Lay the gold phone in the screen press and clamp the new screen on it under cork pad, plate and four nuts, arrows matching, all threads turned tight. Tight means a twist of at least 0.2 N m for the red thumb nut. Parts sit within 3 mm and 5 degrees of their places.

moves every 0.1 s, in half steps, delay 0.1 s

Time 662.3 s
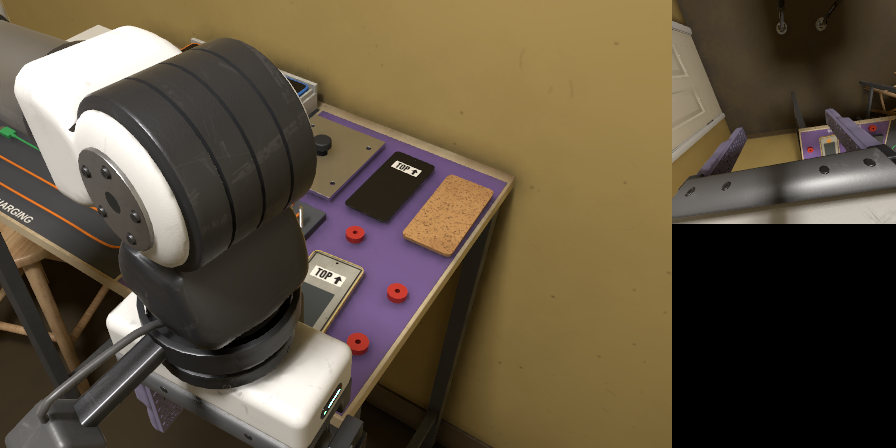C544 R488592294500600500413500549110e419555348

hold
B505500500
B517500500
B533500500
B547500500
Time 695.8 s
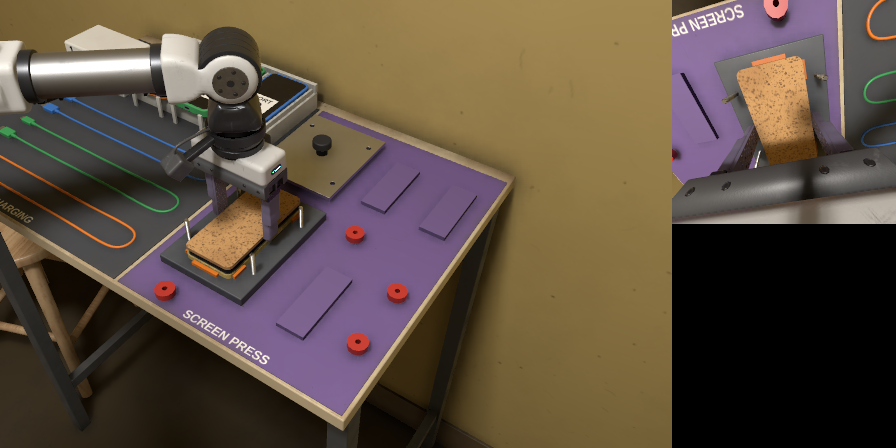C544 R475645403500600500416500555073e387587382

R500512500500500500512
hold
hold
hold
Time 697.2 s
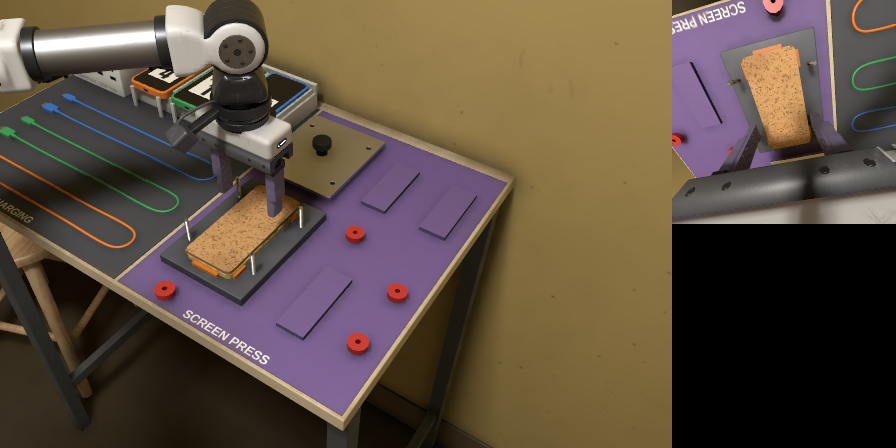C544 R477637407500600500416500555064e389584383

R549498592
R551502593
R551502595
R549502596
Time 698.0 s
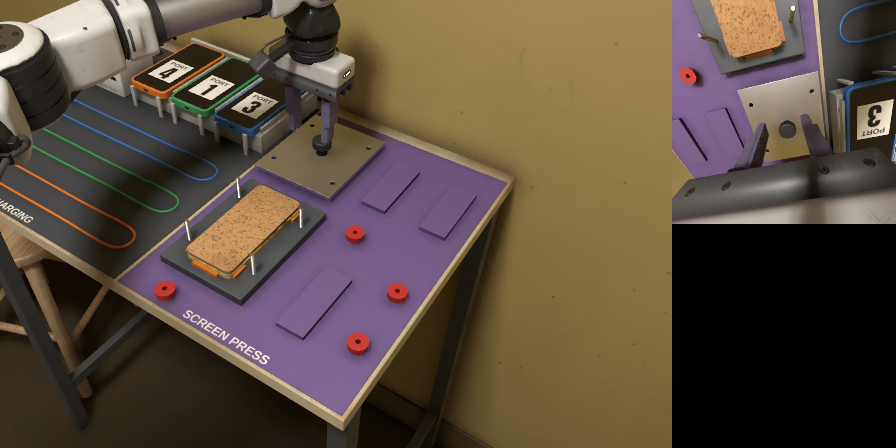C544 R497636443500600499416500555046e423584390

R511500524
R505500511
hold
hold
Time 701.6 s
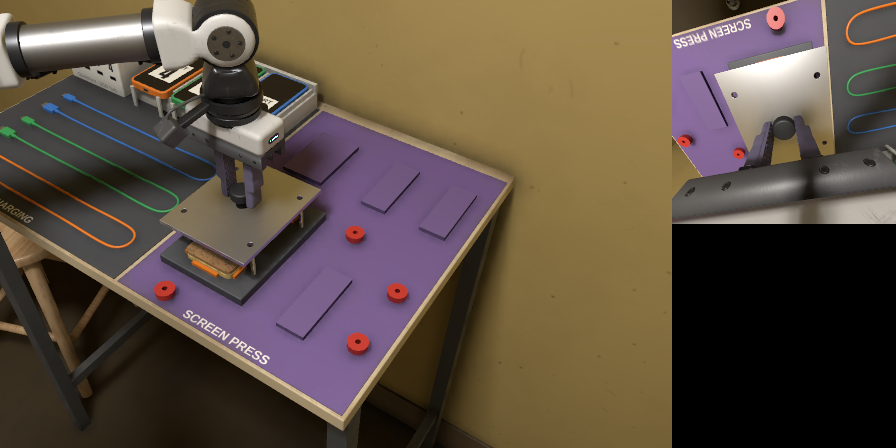C544 R474634403500600500416500555029e387583381

hold
R500498500
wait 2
R502500500
R504500501
R504504501
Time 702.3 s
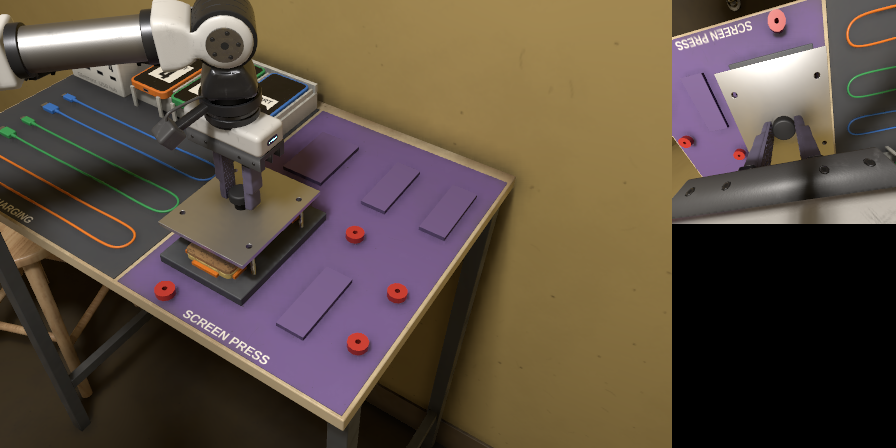C544 R474635402500600500416500555029e386583381

R502506502
R500508500
R500510500
R500510500
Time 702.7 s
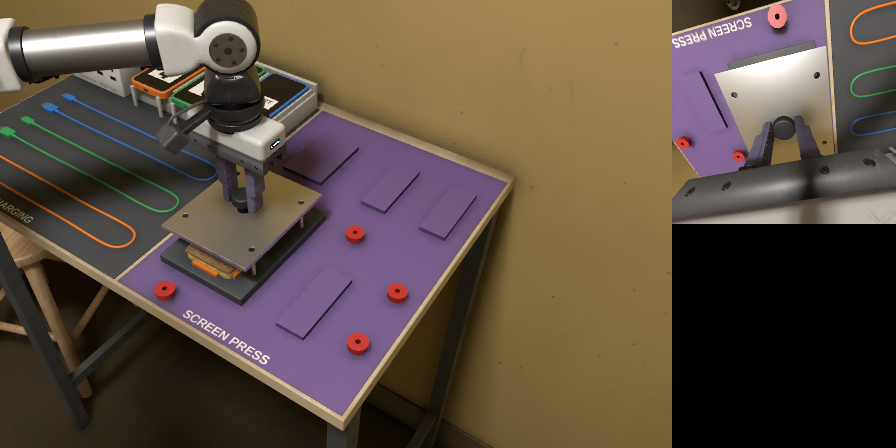C544 R475636403500600500416500555029e387584382

R500510500
R500510498
R500510498
R500508500
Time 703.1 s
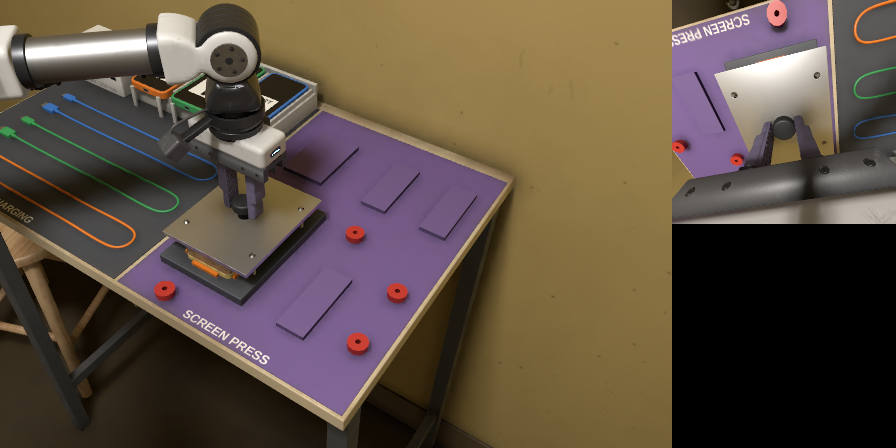C544 R475639403500600500416500555029e387585382

R500508500
R500510500
R500510500
R500506500
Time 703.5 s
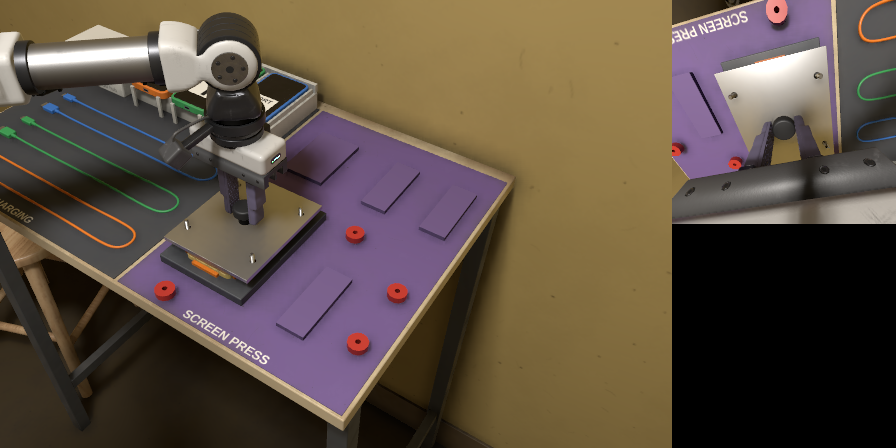C544 R475641403500600500416500555029e387586382

hold
hold
R500504500500500498514
hold
hold
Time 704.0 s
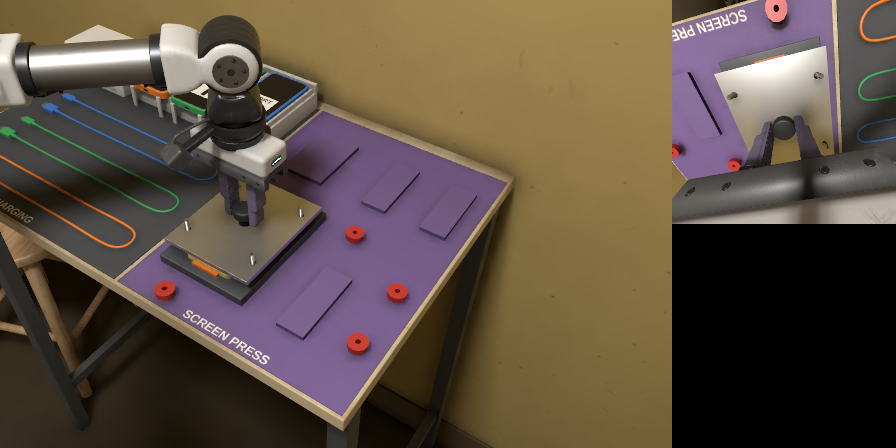C544 R475642403500600500416500555029e387587382

hold
hold
R500500498500500500500
R497490497
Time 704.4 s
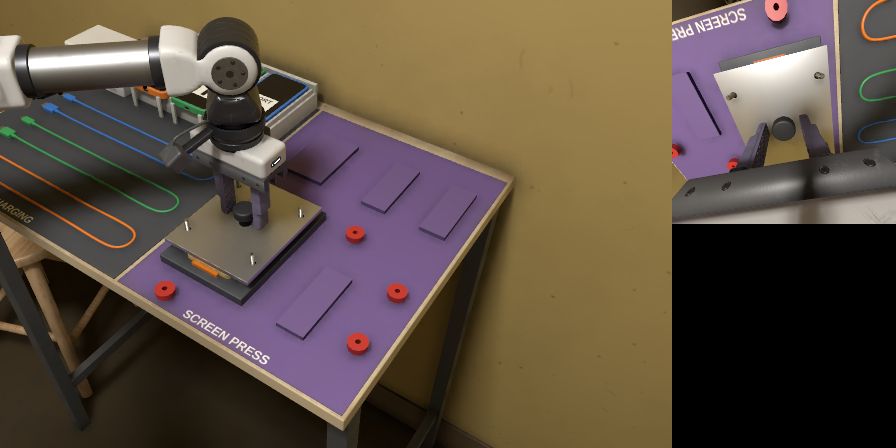C544 R475642403500600500416500555043e387587382

R495472495
R487462486500480500494
R476468475500444500500
R470480466500414500500
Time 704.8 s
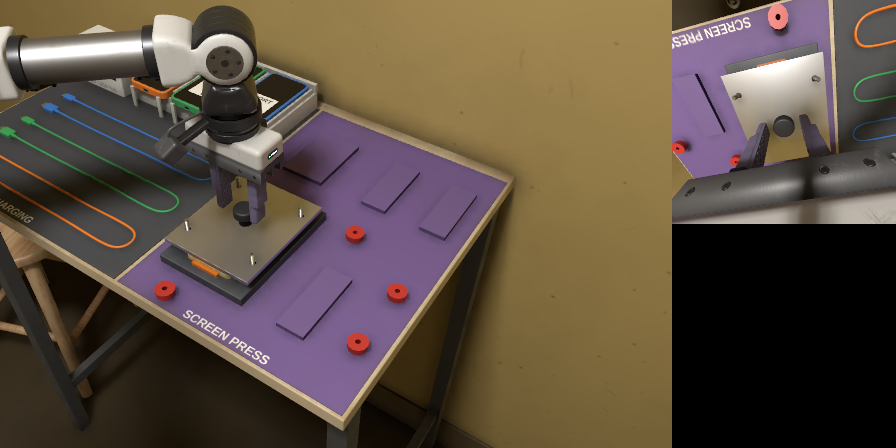C544 R473638401500600500414500551043e385584381

R468492464500400500500
R467498462500396498500
R468500464500394498500
R470500466500394498500
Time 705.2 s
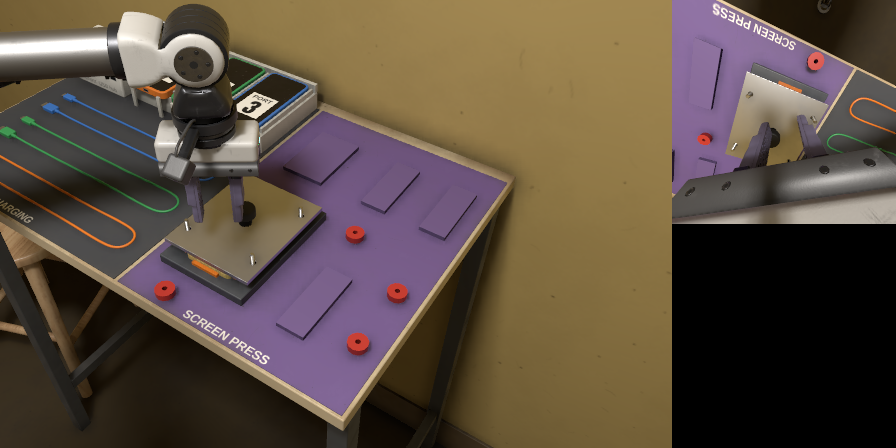C544 R467635394500600500401500487037e378581377

R472500465498394500500
R470500466498394500500
R468500468500394500500
R470502466500394498500
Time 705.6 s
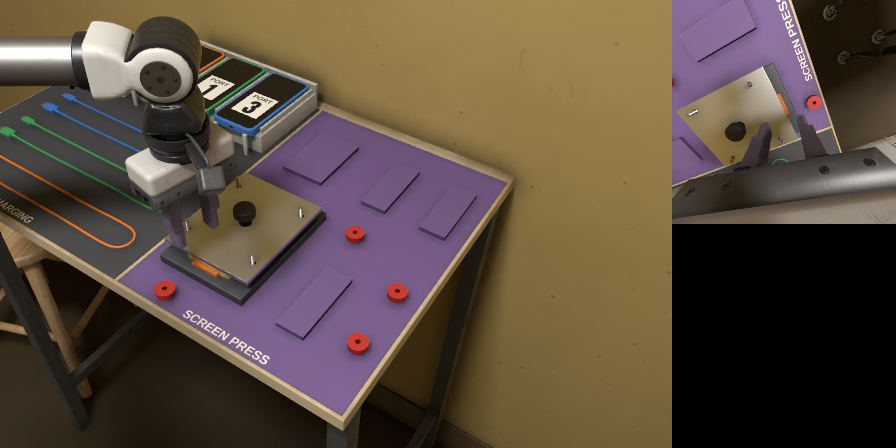C544 R461635387500600500436500423037e372577372

R470506466500394498500
R473516469500394500500
R476530475500394500500
R484536481500408500500
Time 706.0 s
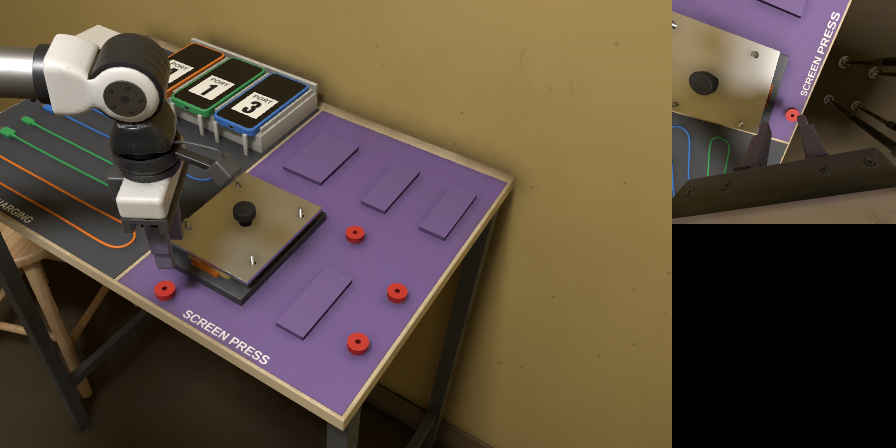C544 R454637380500600500506500400037e365572366

R492536492500432498500
R498526498500458500500e498512502
R500516500500478500500
hold
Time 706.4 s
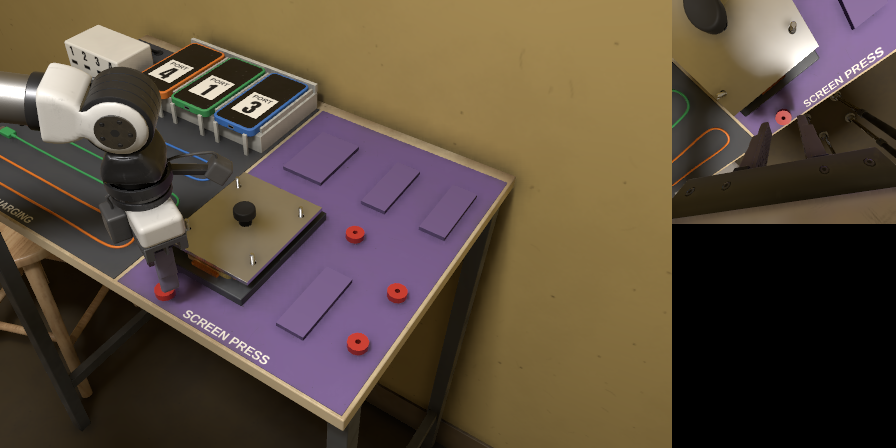C544 R452644378500600500555500416037e364572364

hold
R500500500500500500500
hold
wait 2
R498518500
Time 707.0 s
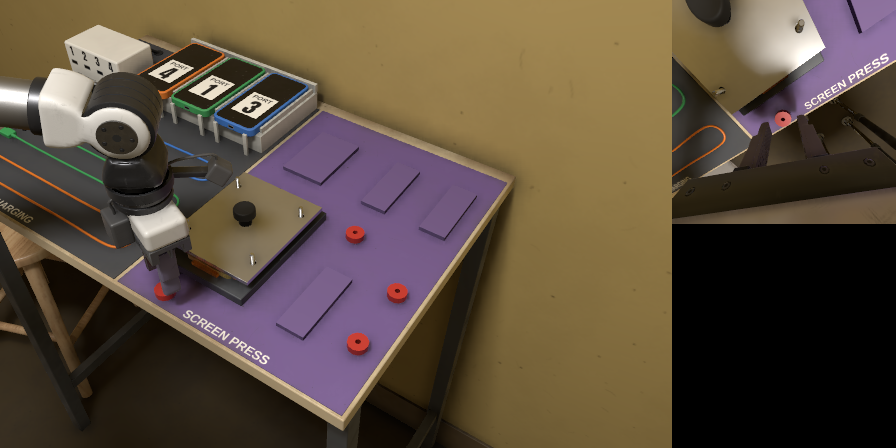C544 R452645377500600500558500418037e364573365

R496534501
R498538500
R500528500500500500481
R500516500
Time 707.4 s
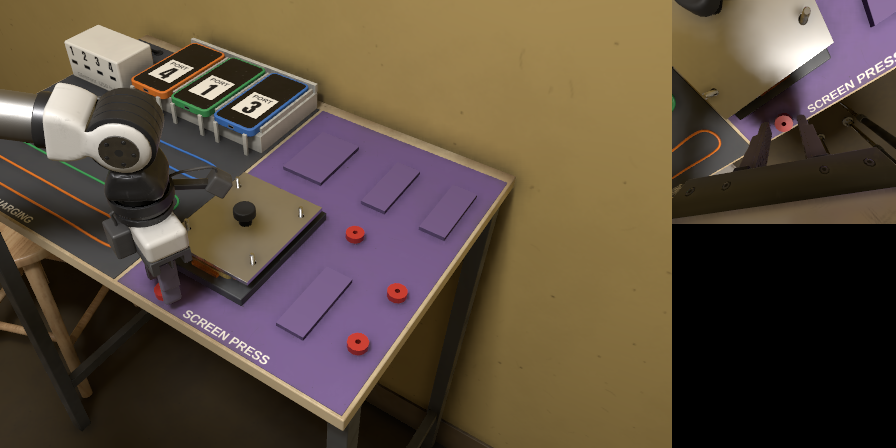C544 R452650378500600500558500418037e364575365

hold
R498502500
hold
hold
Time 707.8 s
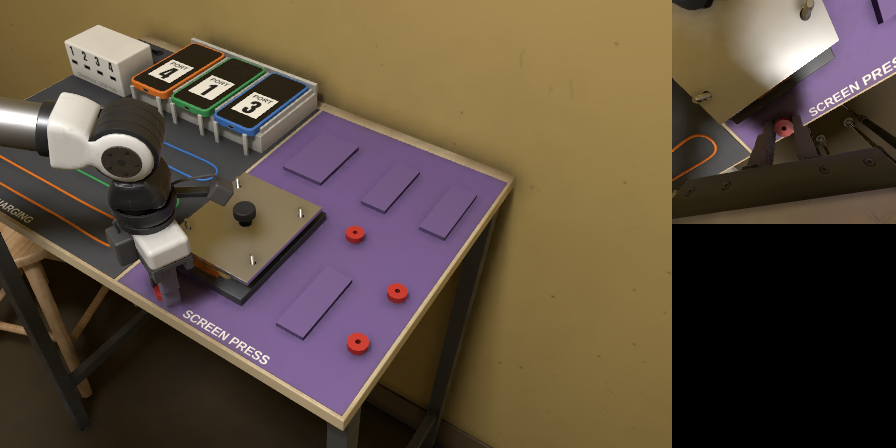C544 R452652378500600500558500418025e364576366

hold
R500502500500500500490
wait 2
R500480500500490500500
R502458500500474500500
R504440501500440500500
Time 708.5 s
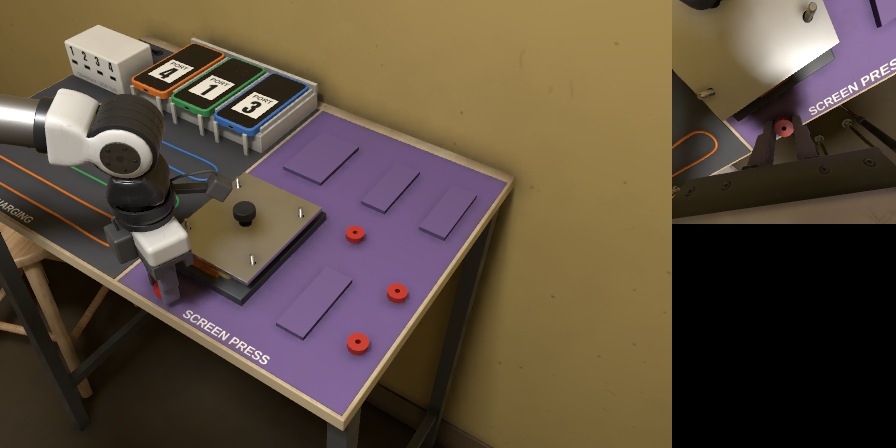C544 R452649378500600500562500421024e364576365

R511436504500408498500
R526442507500390498500
R541458510500388500500
R554478511500388500500
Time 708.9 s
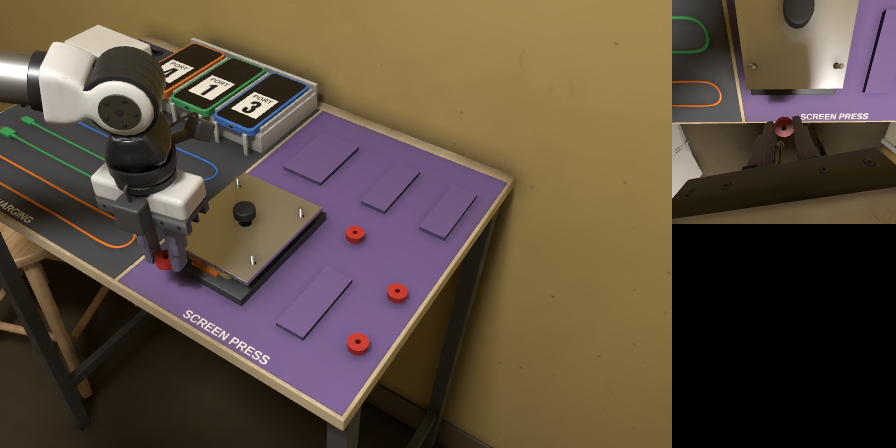C544 R455637378500600500597500474024e366567364

R560494512500386498500e554494540
R562502511500386498500e554506541
R562504511500388500500e561496538
R564504513500388500500
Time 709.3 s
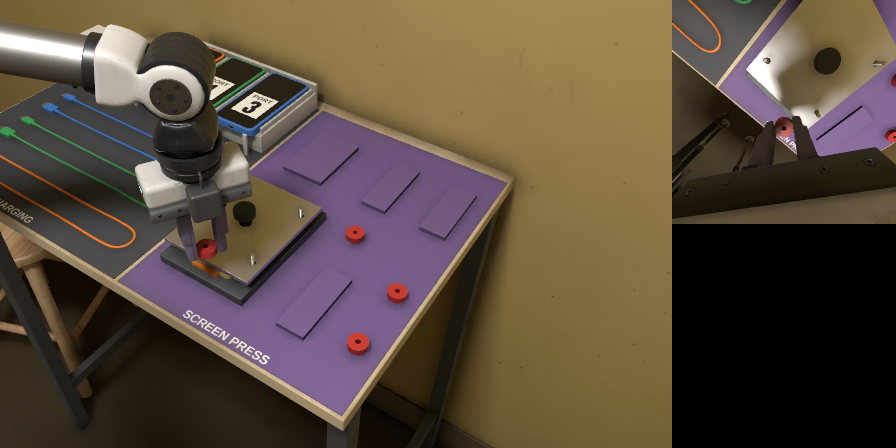C544 R467636381500600500586500551024e377563372

R567502514502392500500
R556502512502424498500
R543502509500460500500
R526502505
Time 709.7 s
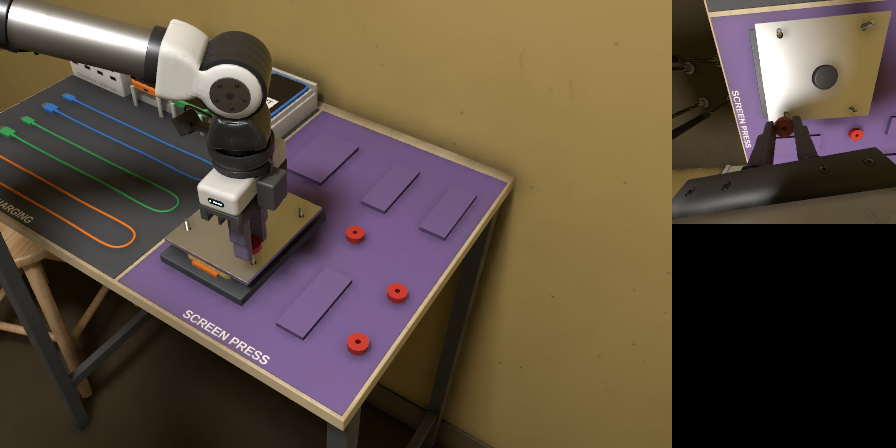C544 R480637383500600500539500592024e391558377

R511500502500496500500
R502500502
hold
hold
hold
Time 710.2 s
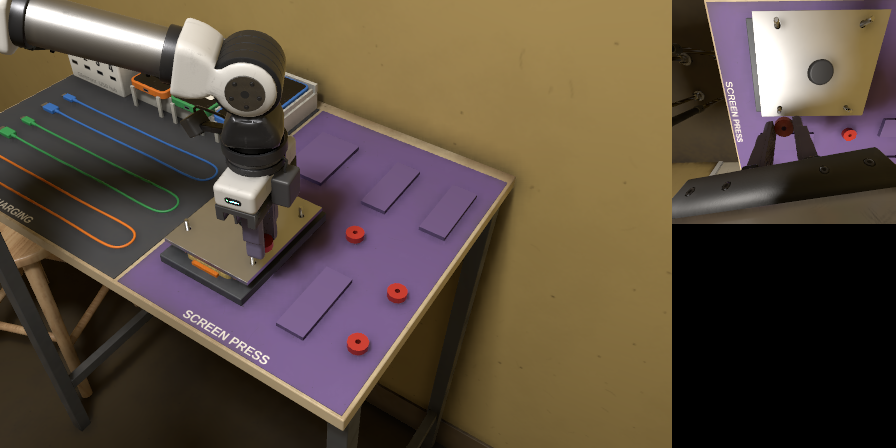C544 R482637384500600500536500593024e394558378

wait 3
R498502498
R494504499
R490506500
R490506502
R490504500
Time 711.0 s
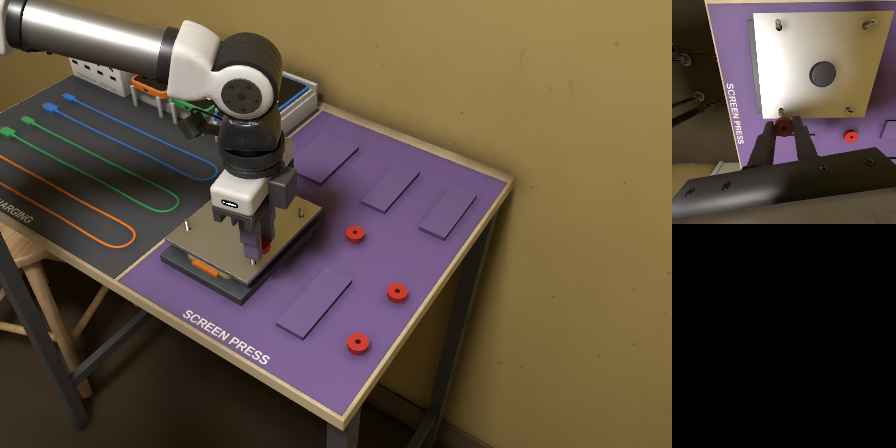C544 R481637384500600500536500593024e393559378

R490504500
R490506500
R494510501500498500500
R498512500
